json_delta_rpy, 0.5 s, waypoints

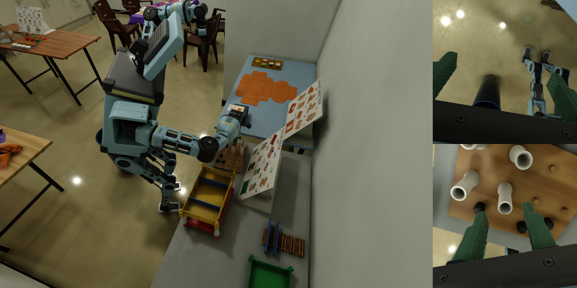R 545 -101 115, 0 0 -100, 15 -99 0, 42. L 412 434 483, 0 0 -100, 0 -100 0, 110. Base. Camera 334 -939 1070, 8 65 -75, 99 -12 0

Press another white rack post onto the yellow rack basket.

{"right": {"position": {"x": 0.2, "y": -0.7, "z": -24.9}, "rotation": {"roll": 0.2, "pitch": -0.2, "yaw": -0.2}}, "left": {"position": {"x": 0.2, "y": 0.1, "z": 0.6}}, "base": {"forward": -0.3, "left": -0.3, "turn_left": 0.0}}
